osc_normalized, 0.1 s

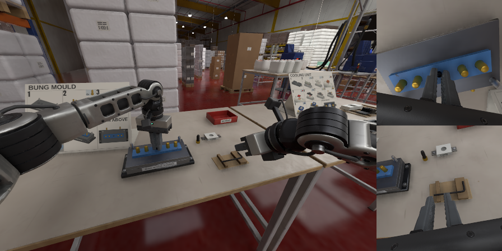R 465 -205 971, 72 20 -67, 27 -96 0, 18. L 566 71 918, 0 0 -100, 30 95 0, 9. Base. Head -5 27. Camera 131 -8 1220, 89 -8 -45, -9 -100 0

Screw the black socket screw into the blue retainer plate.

[0.000, 0.000, 0.000, 0.000, 0.000, 0.000, 0.67, 0.001, 0.003, 0.000, -0.001, -0.004, 0.170, 1.00, 0.000, 0.000, 0.000, 0.000, 0.000]
